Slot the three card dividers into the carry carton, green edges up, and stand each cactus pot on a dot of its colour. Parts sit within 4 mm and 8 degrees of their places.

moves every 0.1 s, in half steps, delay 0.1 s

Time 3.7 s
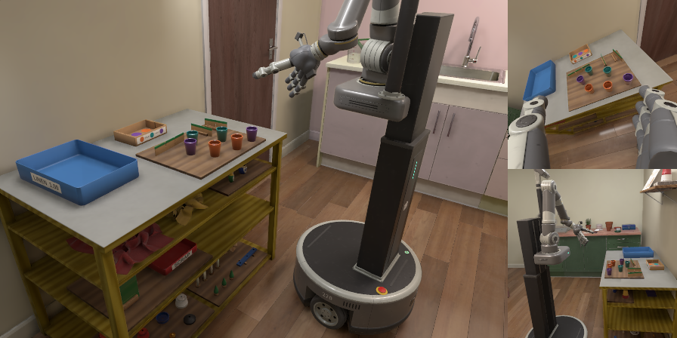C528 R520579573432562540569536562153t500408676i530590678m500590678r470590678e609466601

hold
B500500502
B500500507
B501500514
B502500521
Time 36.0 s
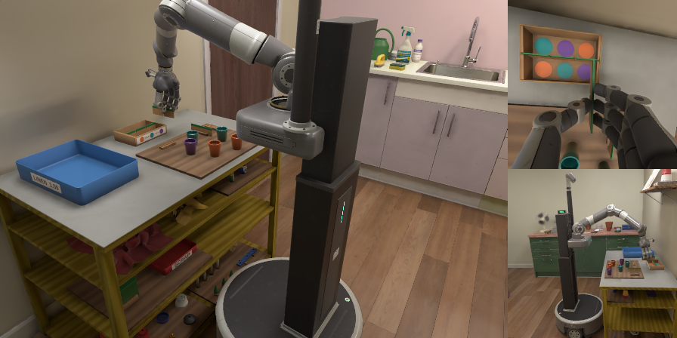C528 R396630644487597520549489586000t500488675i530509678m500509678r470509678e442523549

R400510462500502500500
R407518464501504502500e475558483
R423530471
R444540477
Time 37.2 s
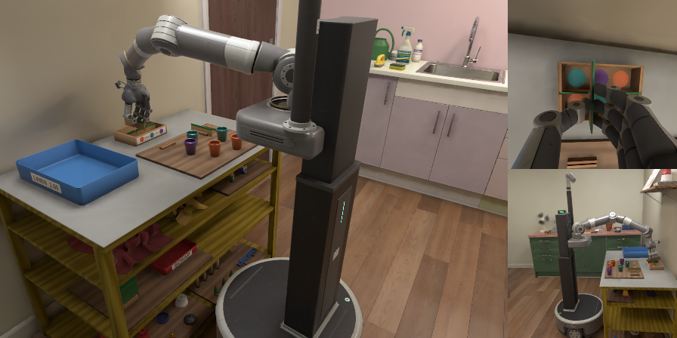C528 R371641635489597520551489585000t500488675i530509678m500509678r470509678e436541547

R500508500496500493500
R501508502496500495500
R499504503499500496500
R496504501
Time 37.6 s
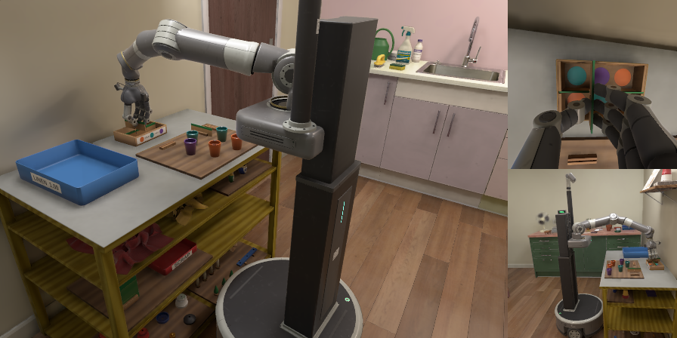C528 R371642635493598517551488585000t500488675i530509678m500509678r470509678e436545550

R498506501501500504500
R502508499504500507500
R504510499504500507500
R503516497504500505500
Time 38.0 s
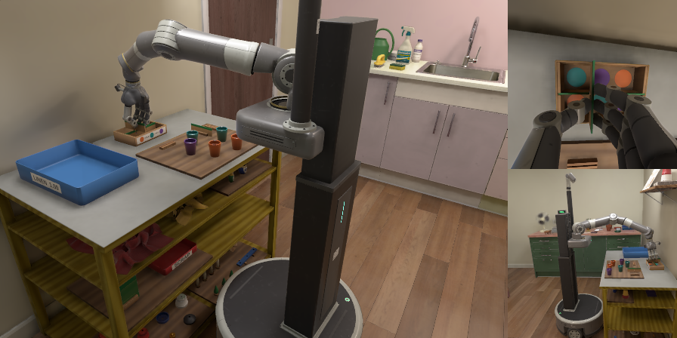C528 R371644635490598519551488585000t500488675i530509678m500509678r470509678e435544548

R504522499503500503500
R502524499501500502500
R500528500
R500528500
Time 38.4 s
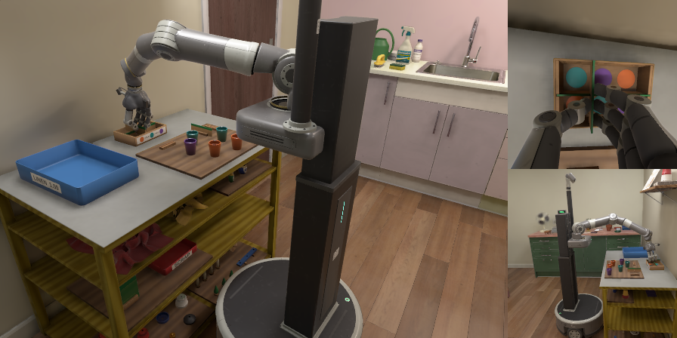C528 R371649635488597521551488585000t500488675i530509678m500509678r470509678e435545547

R502526499
R500522500
R500518500
R502512499
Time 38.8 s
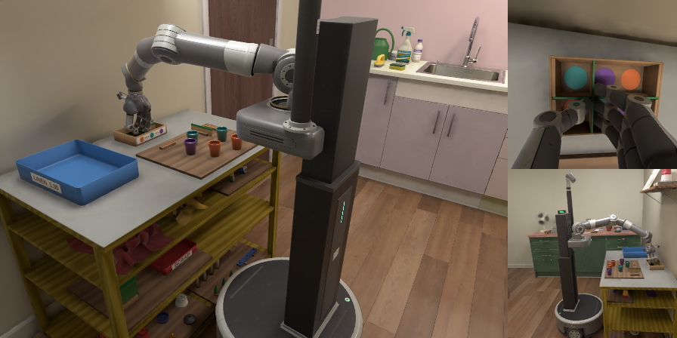C528 R371653635488597521551488585000t500488675i530509678m500509678r470509678e435547548

R502508499
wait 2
R502506499t500506498i500497499m500497499r500496499
R502504499t500500501i500499500m500499500r500499500
Rt500498500i500501500m500502500r500502500
R502502499t500497500i500503500m500503500r500503500
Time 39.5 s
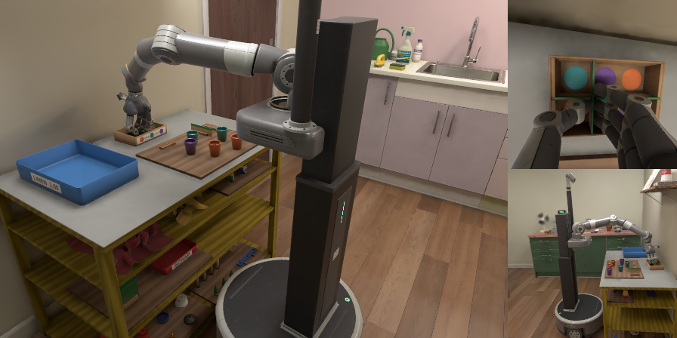C528 R371653635488597521551488585000t500487676i530510678m500510678r470510678e435547548

Rt500496500i500504500m500504500r500504500
R502494499t500492500i500509500m500508500r500509500
R504478499t500487500i500514500m500514500r500514500
R508458497i500512500r500512500
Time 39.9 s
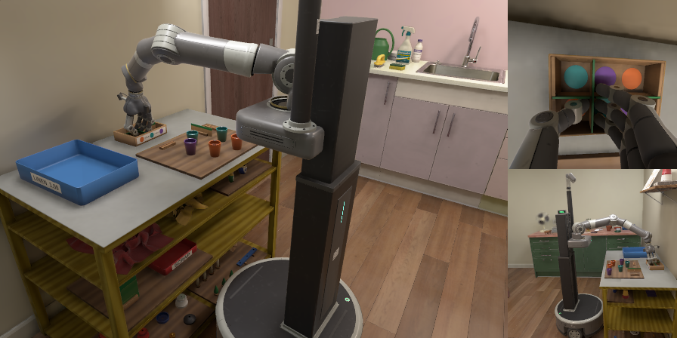C528 R372652634488597520551488585016t500479676i530519678m500518678r470519678e435546547

R515434499t500492500
R528420501e510442480
R556434508500502500500e513438483
R584460516e519436487
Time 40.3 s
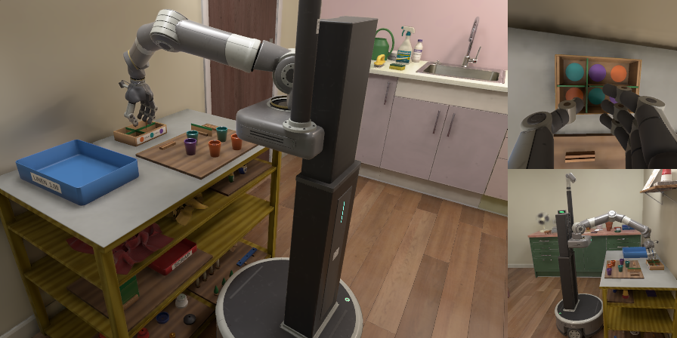C528 R379637635488597521552488585031t500472676i530526678m500526678r470526678e437533543

R599480519e520442495
R604494519499502498500
R606500519499504498500
R606500519
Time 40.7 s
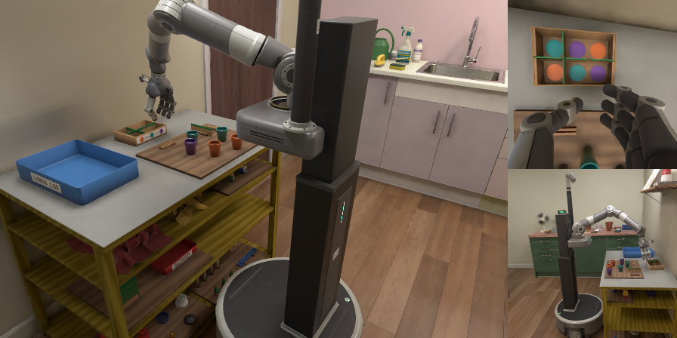C528 R402634639488597521553489584032t500471676i530526678m500526678r470526678e442520544

R606500521
R605500521499502498500
R604502519499504498500
R601504518
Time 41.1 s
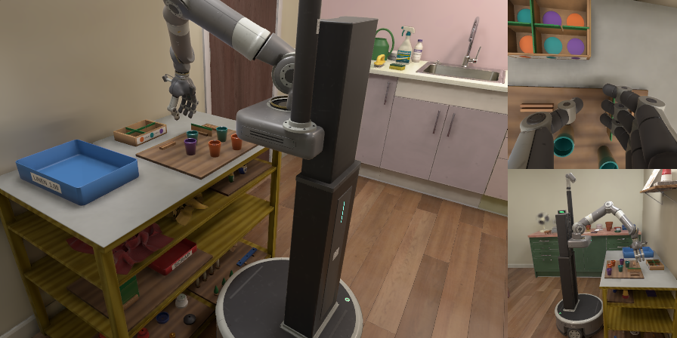C528 R425635643488597521555489583032t500471676i530526678m500526678r470526678e449510550

R592506517e523476530
R577508514500502500500e520484527
R549512508
R529512505
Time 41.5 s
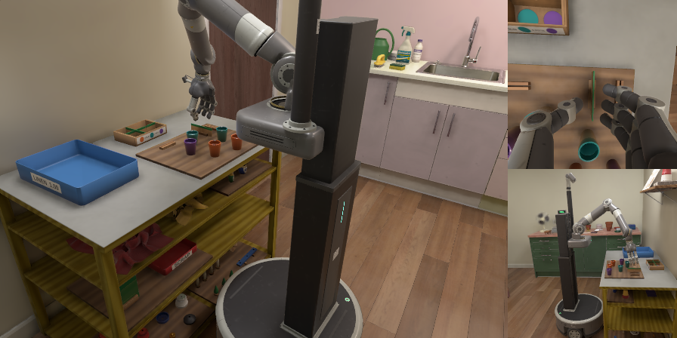C528 R442636646488597521555489582032t500471676i530526678m500526678r470526678e454506556

R513508502
hold
hold
hold
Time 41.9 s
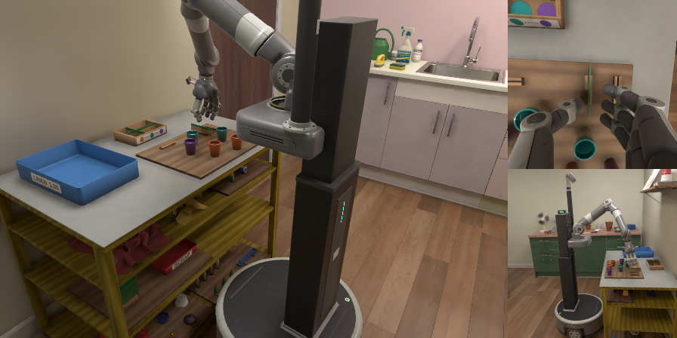C528 R444637647488597521555489583032t500471676i530526678m500526678r470526678e454506557

R500516500t500505500i500495500m500495500r500494500
R500534500
R500548500t500505500i500495500m500495500r500494500
R500554500t500505500i500495500m500495500r500494500
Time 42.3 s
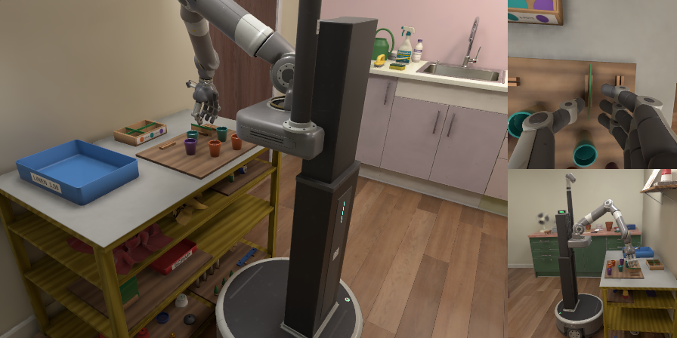C528 R444644647489597521555489582023t500476676i530522678m500522678r470521678e453510560

R500544500t500505500i500495500m500495500r500494500
R500528500t500505500i500495500m500495500r500494500
R500514500t500505500i500495500m500495500r500494500
Rt500505500i500495500m500495500r500494500
